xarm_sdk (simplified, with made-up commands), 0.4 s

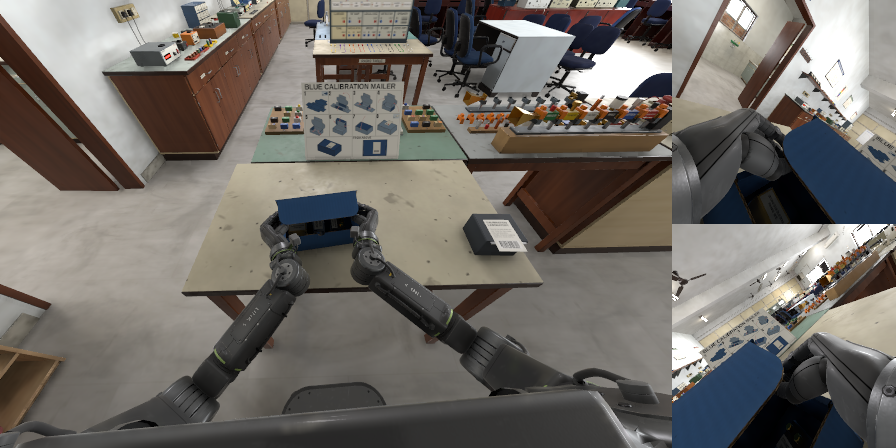R 583 -89 120, 85 50 -16, 52 -85 8, 5, tips 13 29 104, 17 48 107, 4 45 105, -10 42 101, -24 53 91. L 561 118 121, 94 -29 -15, -31 -95 -7, 5, tips 12 -29 104, 19 -49 107, 2 -44 105, -10 -41 101, -23 -48 92. Base. Head -4 50. Camera 127 -5 591, 64 -4 -77, -7 -100 0
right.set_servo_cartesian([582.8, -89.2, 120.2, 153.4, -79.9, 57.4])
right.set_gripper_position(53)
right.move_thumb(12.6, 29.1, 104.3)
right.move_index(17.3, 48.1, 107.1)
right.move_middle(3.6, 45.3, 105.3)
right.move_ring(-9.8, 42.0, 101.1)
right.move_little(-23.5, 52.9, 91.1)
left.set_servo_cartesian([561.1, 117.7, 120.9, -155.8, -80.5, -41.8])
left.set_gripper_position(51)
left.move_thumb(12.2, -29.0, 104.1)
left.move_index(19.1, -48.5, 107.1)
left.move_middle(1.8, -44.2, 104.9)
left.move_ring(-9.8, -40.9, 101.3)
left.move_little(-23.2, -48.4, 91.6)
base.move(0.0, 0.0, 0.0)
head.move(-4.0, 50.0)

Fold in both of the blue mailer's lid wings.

right.set_servo_cartesian([584.3, -85.4, 118.7, 155.0, -79.7, 56.9])
right.set_gripper_position(109)
right.move_thumb(11.6, 26.0, 104.3)
right.move_index(19.0, 51.2, 106.9)
right.move_middle(3.3, 48.5, 105.5)
right.move_ring(-9.8, 45.6, 101.1)
right.move_little(-23.5, 56.5, 91.1)
left.set_servo_cartesian([563.6, 113.8, 118.5, -158.0, -80.2, -40.8])
left.set_gripper_position(0)
left.move_thumb(13.0, -39.4, 101.4)
left.move_index(16.9, -34.1, 101.8)
left.move_middle(4.0, -35.9, 100.2)
left.move_ring(-10.5, -40.3, 100.6)
left.move_little(-23.0, -49.2, 91.6)
base.move(0.2, 0.0, 0.0)
